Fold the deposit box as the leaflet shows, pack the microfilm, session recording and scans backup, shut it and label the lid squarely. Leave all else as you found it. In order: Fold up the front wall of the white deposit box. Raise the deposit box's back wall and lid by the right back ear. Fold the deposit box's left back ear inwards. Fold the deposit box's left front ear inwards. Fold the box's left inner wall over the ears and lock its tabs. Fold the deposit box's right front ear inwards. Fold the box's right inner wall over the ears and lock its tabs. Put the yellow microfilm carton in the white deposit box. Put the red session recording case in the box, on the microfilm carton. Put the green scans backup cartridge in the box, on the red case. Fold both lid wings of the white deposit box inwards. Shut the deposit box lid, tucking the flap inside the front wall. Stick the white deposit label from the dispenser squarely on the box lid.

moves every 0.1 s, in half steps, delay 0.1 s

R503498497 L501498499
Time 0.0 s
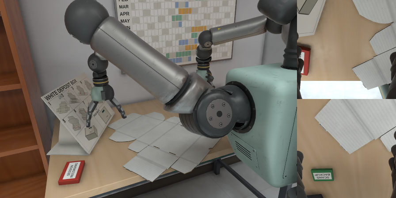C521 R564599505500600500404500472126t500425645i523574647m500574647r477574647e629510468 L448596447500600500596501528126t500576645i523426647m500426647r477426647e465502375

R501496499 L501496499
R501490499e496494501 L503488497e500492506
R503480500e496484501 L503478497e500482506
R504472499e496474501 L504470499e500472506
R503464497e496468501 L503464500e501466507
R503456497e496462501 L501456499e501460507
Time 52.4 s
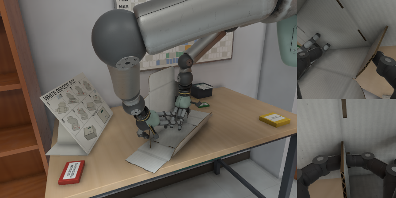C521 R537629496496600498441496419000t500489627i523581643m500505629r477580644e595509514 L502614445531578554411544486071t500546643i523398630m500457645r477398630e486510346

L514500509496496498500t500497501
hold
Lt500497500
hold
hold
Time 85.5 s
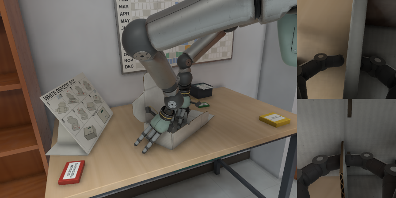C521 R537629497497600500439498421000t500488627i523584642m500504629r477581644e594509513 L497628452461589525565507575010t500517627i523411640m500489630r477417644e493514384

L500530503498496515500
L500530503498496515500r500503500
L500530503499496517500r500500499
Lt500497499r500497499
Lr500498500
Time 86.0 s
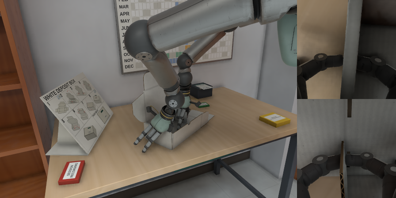C521 R537629497497600500439498421000t500488627i523584642m500504629r477581644e594509513 L497628452459588522566512574011t500518627i523411640m500489630r477421644e495515387

Lr500498500
Lr500499500
R507508496501492499500t500505497i500497502m500491494r500498501 L499524499505494512500t500500502i500486489m500502501r500479485
R507506493497484503500t500500501i500499500m500499500r500499500 L497520494514496503500m500500501
R505504493495480507500t500499500i500500499m500501500r500499500 L496514493516500499500t500497500i500490492m500507497r500486490
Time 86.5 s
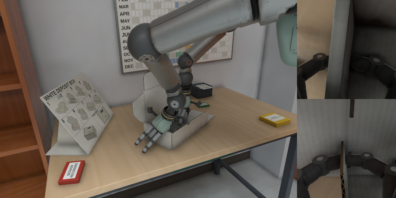C521 R537629497495600499442496419000t500488627i523584642m500504629r477581644e595509513 L497630454457588521563513576011t500516628i523405636m500487631r477408638e496517389

R500500492494480511500i500501500r500501500 Lt500492496i500499499m500516490r500501500
R499496493491480514500i500501500r500501500 Lt500487492i500505504m500524483r500506505
R500492494488480514500t500499500 Lt500488493i500507506m500523483r500506505
R500492494490480512500t500496500m500503500 Lt500488493i500506505m500523483r500507505
R500492494491480514500t500492501i500507496m500510500r500508496e519492512 Li500506505m500523484r500507505
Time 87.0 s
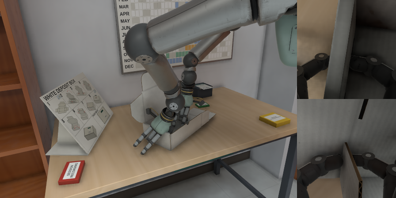C521 R537628495485598489459483410002t500486628i523584642m500506630r477582644e602508518 L496630453458587524563510577004t500512626i523404635m500490630r477405636e495517387

R499492493491482517500t500496500i500507496m500507500 L504510496507502502500i500505504r500507504
R498492491492484518500t500494501i500510493m500508501r500510493 Lm500523483r500507504
R500494489493484520500i500509493m500503501r500505496 Li500503502
R499492487495484521500t500493502i500509493m500505501r500505496
R498492489495486521500t500495501i500508494r500513490
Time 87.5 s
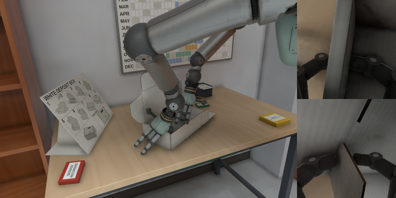C521 R537626493473594478477472407020t500478629i523595635m500515630r477590640e610507522 L496630453458587524563509577004t500512627i523412641m500490631r477407637e495517386

R498492489495486521500t500493500m500506500
R495494486493488520500t500497500m500503500
R488494481495492518500t500494499i500501499m500505500r500504496
R473494476497500514500t500492498m500507500r500503497
R454494474500510508500t500491499i500501499m500507500r500503497
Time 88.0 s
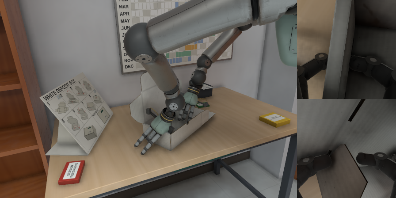C521 R534624489459586471492465407035t500469629i523602630m500522631r477600632e617509525 L496630453458587524563509577004t500512627i523413642m500490631r477407637e495516386

R440496476503514506500t500493500r500503498
R434498487503514506500t500496501
R460478498t500499502r500503497e473494492
R507440502500498500500t500501502 L507510499r500507504
R548416502497492497500t500506501m500502500
